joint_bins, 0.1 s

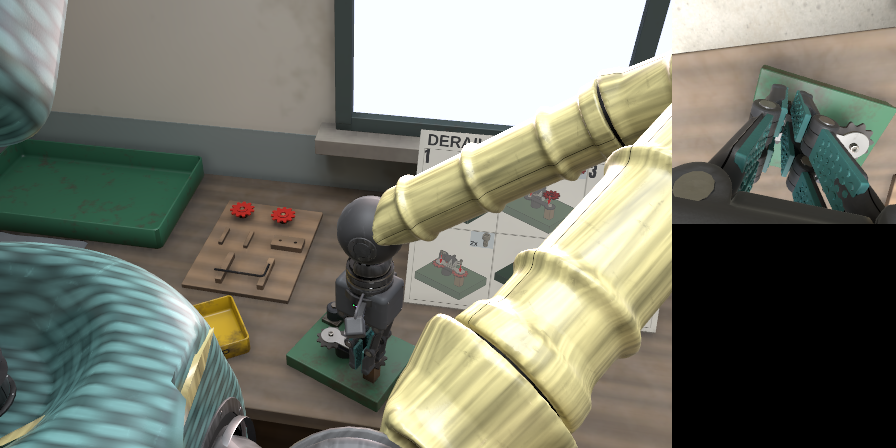R joints 123 40 35 133 -91 -50 106, 525 -184 94, 0 0 -100, 43 90 0, 7. Torso joints 664. Camera -182 -251 897, 77 12 -62, 15 -99 -1

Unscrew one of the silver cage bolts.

128 129 127 128 127 128 90 0 129
